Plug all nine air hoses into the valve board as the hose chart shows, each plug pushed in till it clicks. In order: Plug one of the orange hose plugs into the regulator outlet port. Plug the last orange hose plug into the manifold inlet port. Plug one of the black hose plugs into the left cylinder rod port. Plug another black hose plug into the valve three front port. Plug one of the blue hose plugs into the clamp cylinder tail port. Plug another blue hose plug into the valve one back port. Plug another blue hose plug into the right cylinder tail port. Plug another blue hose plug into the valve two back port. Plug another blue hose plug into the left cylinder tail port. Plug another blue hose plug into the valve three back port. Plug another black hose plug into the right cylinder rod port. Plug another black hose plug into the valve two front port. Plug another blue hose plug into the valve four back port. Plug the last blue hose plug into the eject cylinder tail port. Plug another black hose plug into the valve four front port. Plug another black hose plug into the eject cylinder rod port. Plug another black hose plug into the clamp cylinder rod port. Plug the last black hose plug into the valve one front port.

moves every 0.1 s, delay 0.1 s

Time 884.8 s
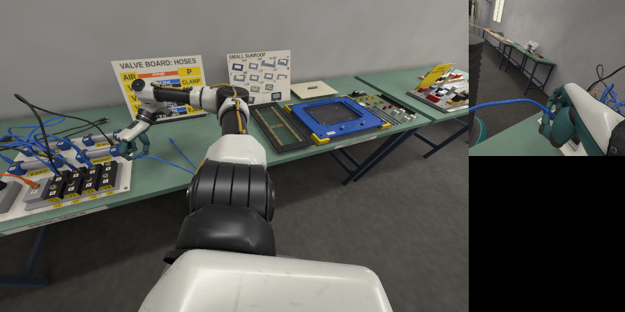C549 R415612336500586449440460431002t518534605i519557607m506545563r490543556l478542550e500565352 E415549

R480497499490521487500t502512494
R480498501489520487500
R480500502488520488500
R479501504488520488500
R480502505487519488500t501508497i502491495m500500499r500501499
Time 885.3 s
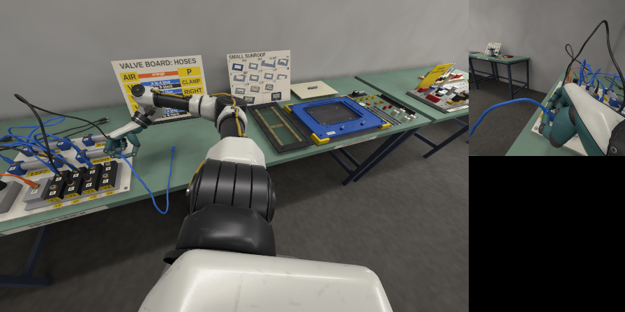C549 R404611335499574433411468467002t519534605i518557607m506545563r490543556l478542550e499571351 E415549

R479501506486520489500t501506497i502492495
R479498507486520490500
R479493509486520491500t501508496i502491494m500500501
R479488511485521493500t501510495i502489493
R479486512485521495500t501513493i502487491
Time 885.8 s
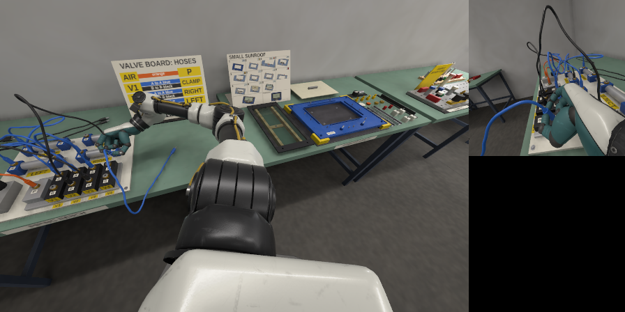C549 R392611339485556418401485508002t519534606i520557607m507545562r490543555l478542550e497578349 E415549

R479488512485520495500t501512494i499487492
R480498509485517497500t502508497i498491495m500500499
R482510504488514499500t502510495i501489493
R487519497493509499500t503512494i502487491
R493522490t503515492i503485490
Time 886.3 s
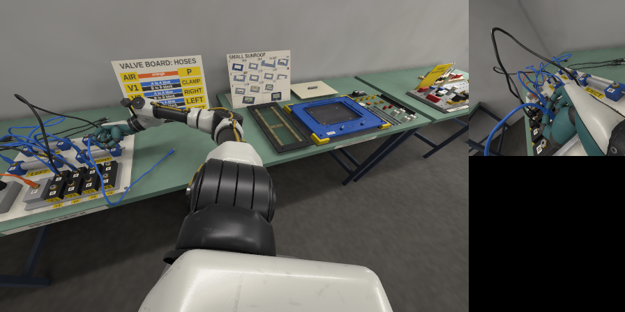C549 R380608345460535415409499542002t518534606i519557607m506545562r490543555l478542550e496583347 E415549

R497519489501500500500t502514493i503486491
R498514491t501509496i502490494
R499506494t501506497i501492495
R501501497
hold
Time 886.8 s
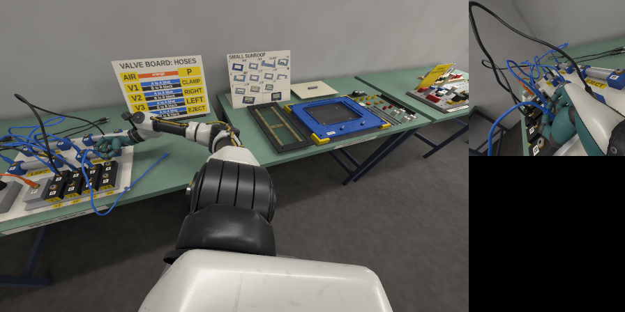C549 R377618341459534416410500544002t518534606i519557607m507545562r490543555l478542550e494591343 E415549

hold
hold
hold
R500498499
hold
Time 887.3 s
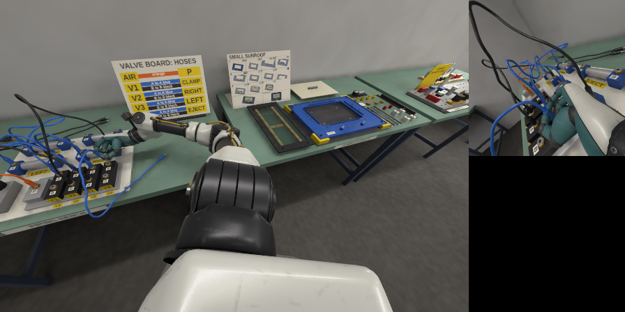C549 R377618341459534416410500544002t519534606i518557607m507545562r490543555l478542550e494591343 E415549

R500498499
R500498499
hold
hold
hold
hold
